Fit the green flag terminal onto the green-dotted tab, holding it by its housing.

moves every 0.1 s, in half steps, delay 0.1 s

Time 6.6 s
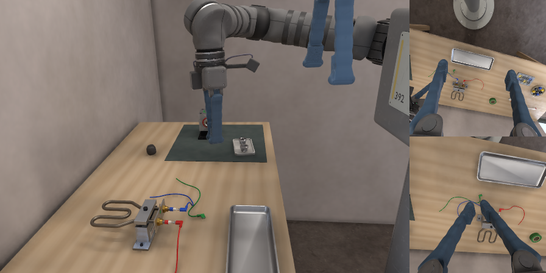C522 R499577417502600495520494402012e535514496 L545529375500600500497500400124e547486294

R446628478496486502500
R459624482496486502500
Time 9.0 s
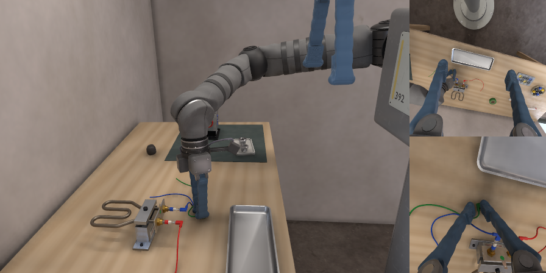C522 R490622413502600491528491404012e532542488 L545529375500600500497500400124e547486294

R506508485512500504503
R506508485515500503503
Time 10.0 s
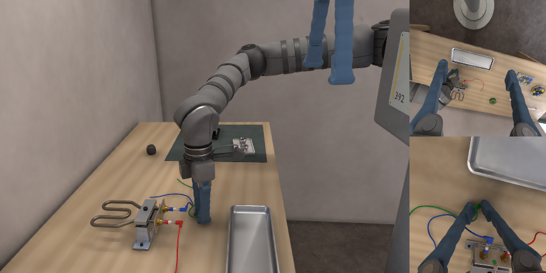C522 R491622410500600500528500404014e530540482 L545529375500600500497500400124e547486294

hold
R500500500500500500493
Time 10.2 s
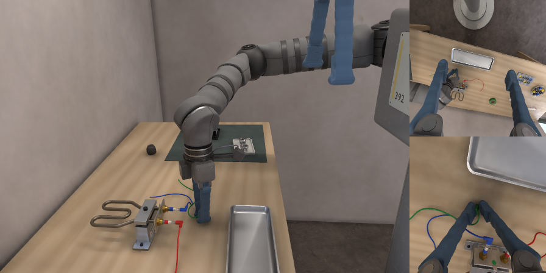C522 R491623410500600500528500404007e530541482 L545529375500600500497500400124e547486294

hold
hold
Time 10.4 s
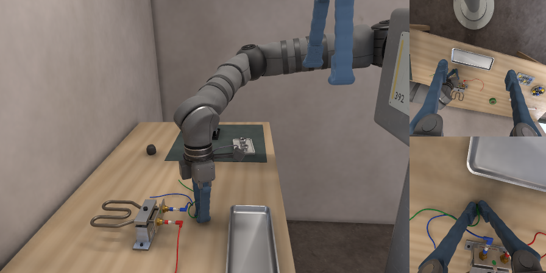C522 R491623410500600500528500404004e530541481 L545529375500600500497500400124e547486294

hold
R500496500
R503480502
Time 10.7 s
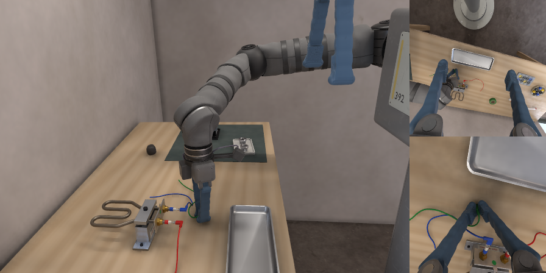C522 R491623410500600500528500404004e530541482 L545529375500600500497500400124e547486294

R508458503
R512428504
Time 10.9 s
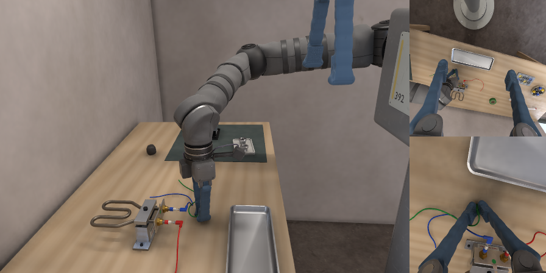C522 R491621410500600500528500404004e530540482 L545529375500600500497500400124e547486294

R515412503
R512428504e502462514
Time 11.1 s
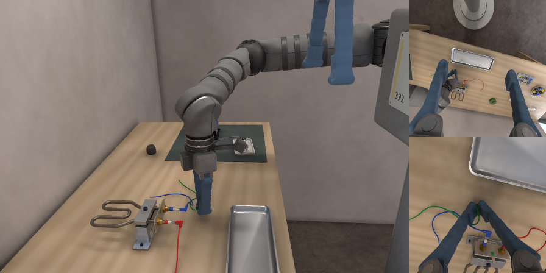C522 R492616410500600500528500404004e530537483 L545529375500600500497500400124e547486294

R508456503
hold
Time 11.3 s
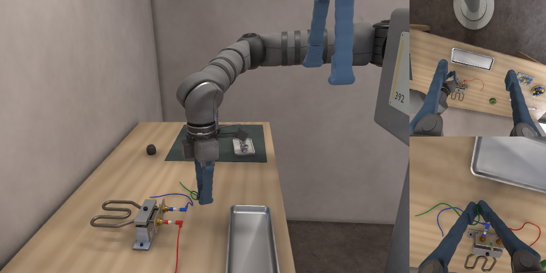C522 R493609410500600500528500404004e530533484 L545529375500600500497500400124e547486294

hold
hold
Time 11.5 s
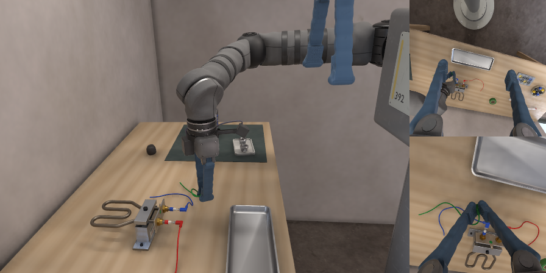C522 R494608410500600500528500404004e530532485 L545529375500600500497500400124e547486294

hold
R497492498499514502500
R492480497499532502500
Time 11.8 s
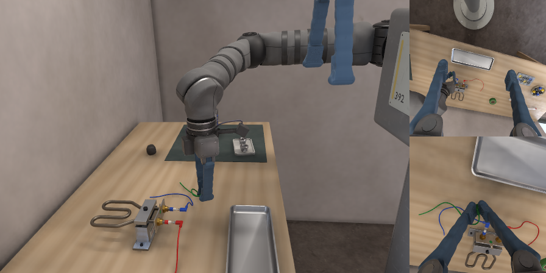C522 R494608410500600500528500404004e530532485 L545529375500600500497500400124e547486294

R488468496499554504500
R481458496499570504500
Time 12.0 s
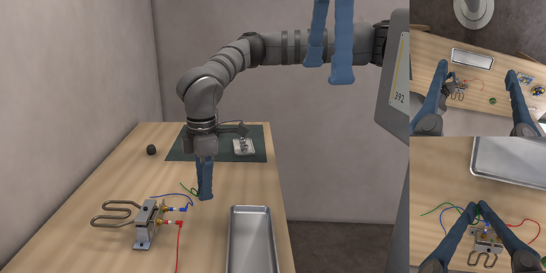C522 R493607410500600500522500403004e530532485 L545529375500600500497500400124e547486294

R476454495501580506500
R469454495501586506500
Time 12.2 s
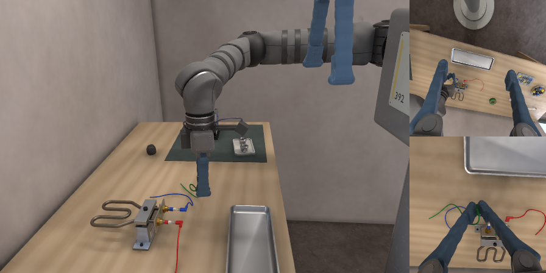C522 R492604410498600500505500400004e530531485 L545529375500600500497500400124e547486294

R465458494502586504500e493492475
R460462493502588504500
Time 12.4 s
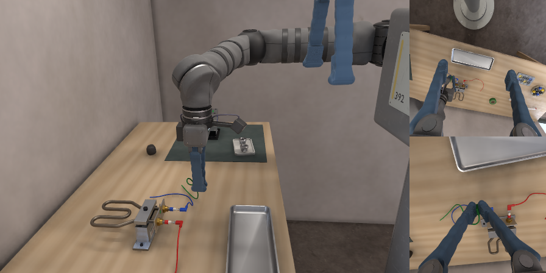C522 R490600409497600501482500402004e530530483 L545529375500600500497500400124e547486294

R454468491504588505500
R451474489504588505500
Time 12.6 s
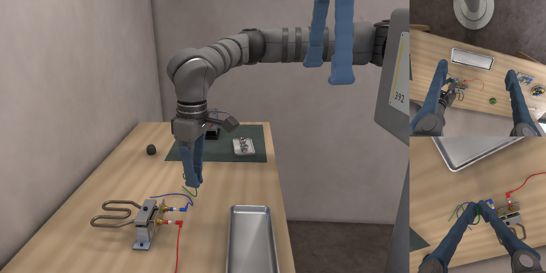C522 R487597409497600502459500409004e529529481 L545529375500600500497500400124e547486294

R449482488504588505500
R449490485504586505500
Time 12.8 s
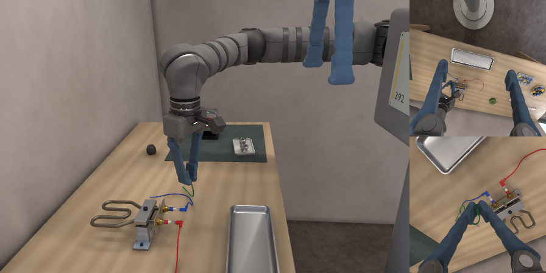C522 R483595408496600504438501422004e528528477 L545529375500600500497500400124e547486294

R449500482504586505500
R451508479505586504500e494514426
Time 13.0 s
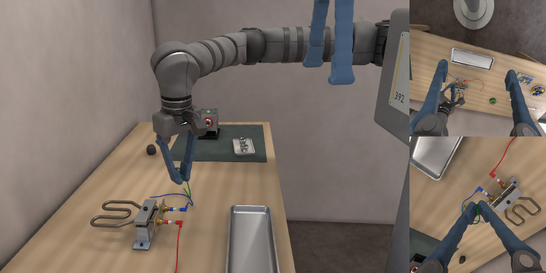C522 R478594407496600506417501444004e527528470 L545529375500600500497500400124e547486294

R458516479505582504500e495520425
R465522480505576504500
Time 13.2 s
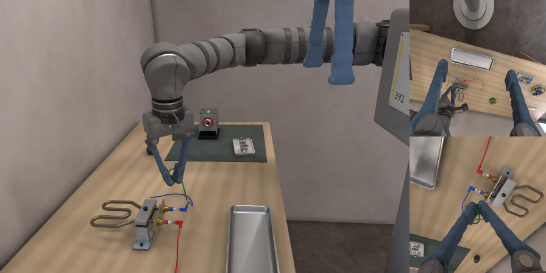C522 R475594405497600508408501460004e527529467 L545529375500600500497500400124e547486294

R474524478505566504500
R480522480503556502500
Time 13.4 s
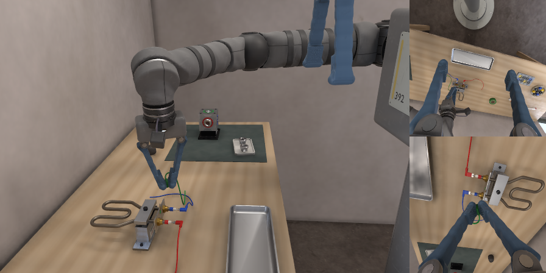C522 R471596403499599510401501486004e527531459 L545529375500600500497500400124e547486294

R486520485504544501500
R491514489502532501500
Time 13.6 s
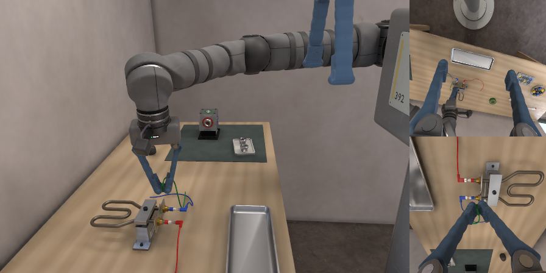C522 R470597402500599511400500498004e527532456 L545529375500600500497500400124e547486294

R495508494502520501500
R498504496
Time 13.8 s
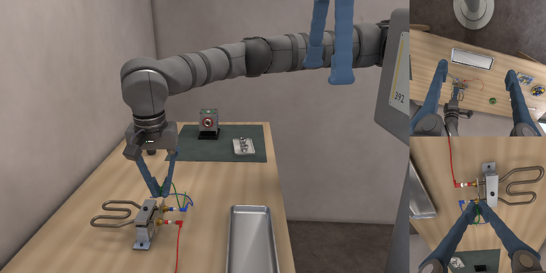C522 R469599401501599512400500508004e527533453 L545529375500600500497500400124e547486294

hold
hold
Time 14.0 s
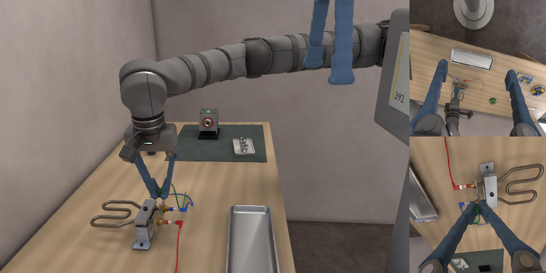C522 R469599401501599512401500512004e527533452 L545529375500600500497500400124e547486294

hold
R499508494
R497514488500502500500
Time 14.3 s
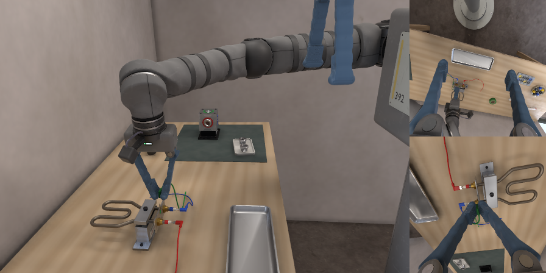C522 R469599401501599512401500513004e527533452 L545529375500600500497500400124e547486294

R497518488
R498516493
